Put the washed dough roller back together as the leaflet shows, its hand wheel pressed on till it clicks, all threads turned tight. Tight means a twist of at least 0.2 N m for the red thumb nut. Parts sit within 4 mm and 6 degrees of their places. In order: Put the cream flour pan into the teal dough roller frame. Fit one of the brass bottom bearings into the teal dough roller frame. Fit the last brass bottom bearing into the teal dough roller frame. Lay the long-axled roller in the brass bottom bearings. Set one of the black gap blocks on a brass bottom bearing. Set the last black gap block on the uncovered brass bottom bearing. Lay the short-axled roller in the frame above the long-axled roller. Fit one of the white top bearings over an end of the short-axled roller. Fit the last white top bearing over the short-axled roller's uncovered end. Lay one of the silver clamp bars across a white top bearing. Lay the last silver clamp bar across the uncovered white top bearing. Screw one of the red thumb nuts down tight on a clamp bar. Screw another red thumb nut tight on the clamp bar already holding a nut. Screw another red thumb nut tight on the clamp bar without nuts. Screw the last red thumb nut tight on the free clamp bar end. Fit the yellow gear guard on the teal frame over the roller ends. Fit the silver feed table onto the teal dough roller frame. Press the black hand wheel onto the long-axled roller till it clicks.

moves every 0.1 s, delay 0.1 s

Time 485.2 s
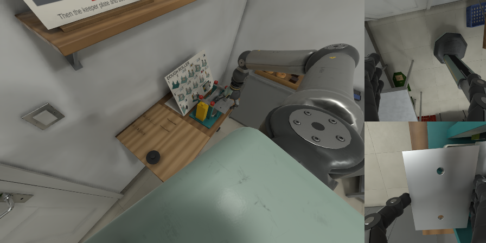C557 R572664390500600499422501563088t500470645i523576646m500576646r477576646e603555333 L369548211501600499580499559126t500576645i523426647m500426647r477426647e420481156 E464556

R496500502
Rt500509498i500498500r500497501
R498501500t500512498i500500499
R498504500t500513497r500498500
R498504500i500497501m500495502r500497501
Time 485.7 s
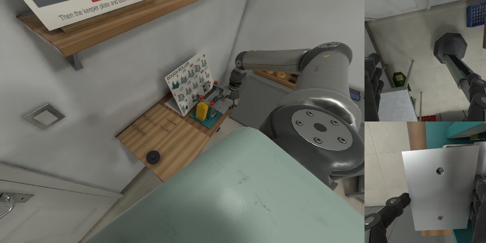C556 R571666391501600499422502563088t500470645i523576646m500576646r477576646e600555336 L369549211501600500580499559126t500576645i523426647m500426647r477426647e420481156 E464556

Ri500495502r500495502
Rt500512498i500497501m500495502r500496502
hold
hold
R498498500
R499494500
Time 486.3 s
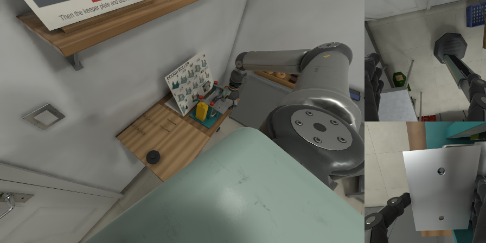C556 R571666391500600499422501563088t500471646i523577645m500577645r477577645e601556336 L369549211501600500580499559126t500576645i523426647m500426647r477426647e420481157 E464556

R498495500499500500500
R498498500
Rt500513497
hold
hold
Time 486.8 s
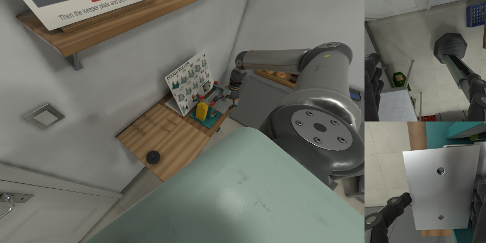C556 R571665391501600498422502563088t500471646i523576645m500577645r477577645e600555336 L369549211501600500580499559126t500576645i523426647m500426647r477426647e420481156 E464556

hold
R497497500
R496496500
R495497501
R496499501
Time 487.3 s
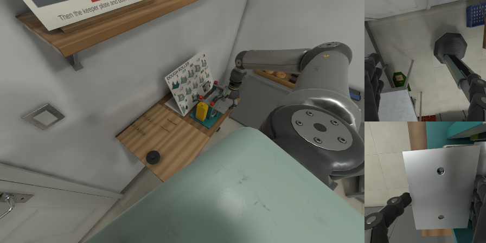C557 R571665391501600497422503563088t500471646i523576645m500576645r477577646e600555336 L369549211501600500580499559126t500576645i523426647m500426647r477426647e420481156 E464556

R496501500
R496503500
hold
hold
Ri500499500r500497501
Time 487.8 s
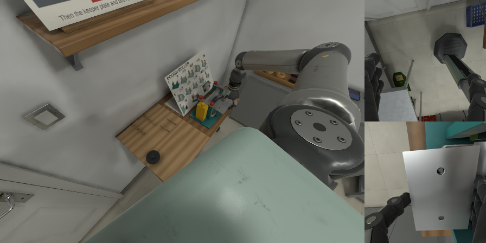C556 R570666391500600498422501563088t500471646i523576645m500576645r477577646e600556336 L369549211501600500580499559126t500576645i523426647m500426647r477426647e419481157 E464556

hold
hold
R497497500499500499500
R498494500i500498501m500497501
hold
hold
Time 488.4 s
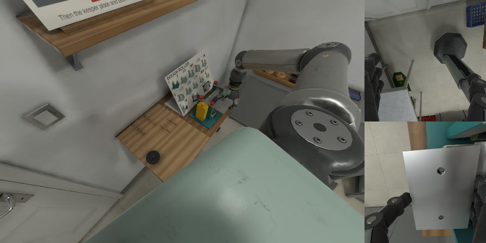C557 R571665391502600497422503563088t500471646i523576645m500577645r477577645e600555336 L369549211501600499580499559126t500576645i523426647m500426647r477426647e420481156 E464556

R497498500
hold
hold
hold
R496497501
R495496501t500513497r500497501
